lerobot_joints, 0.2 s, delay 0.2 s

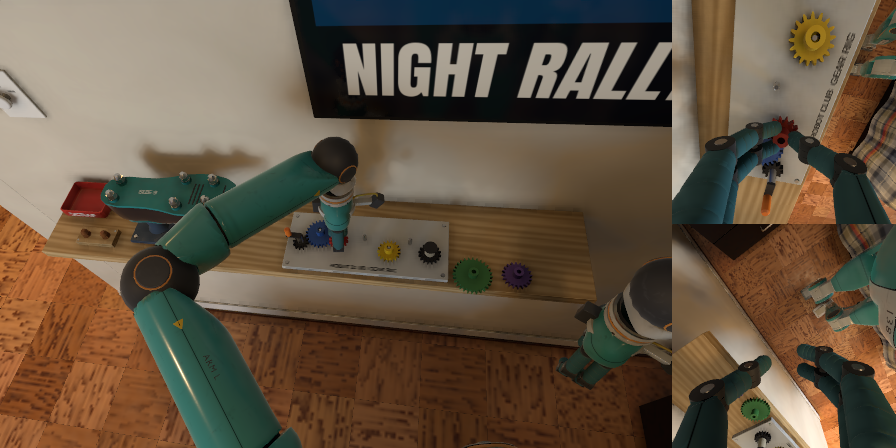R joints 133 77 -78 140 117 -82 -55, 313 -138 976, 1 4 -100, -83 55 1, 27, tips 0 -22 145, 12 22 147, -12 22 147. L joints 121 69 -90 94 -79 86 -125, 550 239 911, 0 9 -100, -100 -9 -1, 6, tips 0 12 144, 12 -11 145, -12 -12 146. Torso joints 391. Camera 124 134 1663, 51 13 -85, 6 -99 -11
{"right_j1.pos": 132.6, "right_j2.pos": 76.6, "right_j3.pos": -77.9, "right_j4.pos": 140.3, "right_j5.pos": 116.6, "right_j6.pos": -82.3, "right_j7.pos": -54.6, "right_grip.pos": 22, "right_thumb_x.pos": 0.0, "right_thumb_y.pos": -22.4, "right_thumb_z.pos": 145.0, "right_index_x.pos": 11.5, "right_index_y.pos": 22.1, "right_index_z.pos": 146.9, "right_middle_x.pos": -11.5, "right_middle_y.pos": 21.7, "right_middle_z.pos": 146.7, "left_j1.pos": 121.1, "left_j2.pos": 69.0, "left_j3.pos": -90.3, "left_j4.pos": 93.8, "left_j5.pos": -78.8, "left_j6.pos": 86.3, "left_j7.pos": -125.5, "left_grip.pos": 5, "left_thumb_x.pos": 0.0, "left_thumb_y.pos": 11.9, "left_thumb_z.pos": 144.0, "left_index_x.pos": 11.5, "left_index_y.pos": -10.7, "left_index_z.pos": 145.2, "left_middle_x.pos": -11.5, "left_middle_y.pos": -11.7, "left_middle_z.pos": 145.5, "t1.pos": 390.8}

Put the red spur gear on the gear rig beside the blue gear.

{"right_j1.pos": 132.4, "right_j2.pos": 76.5, "right_j3.pos": -78.0, "right_j4.pos": 140.4, "right_j5.pos": 116.4, "right_j6.pos": -82.2, "right_j7.pos": -54.6, "right_grip.pos": 22, "right_thumb_x.pos": 0.0, "right_thumb_y.pos": -22.4, "right_thumb_z.pos": 145.0, "right_index_x.pos": 11.5, "right_index_y.pos": 21.7, "right_index_z.pos": 146.5, "right_middle_x.pos": -11.5, "right_middle_y.pos": 21.3, "right_middle_z.pos": 146.5, "left_j1.pos": 120.0, "left_j2.pos": 68.8, "left_j3.pos": -90.8, "left_j4.pos": 94.1, "left_j5.pos": -79.6, "left_j6.pos": 84.9, "left_j7.pos": -125.2, "left_grip.pos": 0, "left_thumb_x.pos": 0.0, "left_thumb_y.pos": 0.5, "left_thumb_z.pos": 138.9, "left_index_x.pos": 11.5, "left_index_y.pos": -2.1, "left_index_z.pos": 141.5, "left_middle_x.pos": -11.5, "left_middle_y.pos": -2.8, "left_middle_z.pos": 142.1, "t1.pos": 391.5}
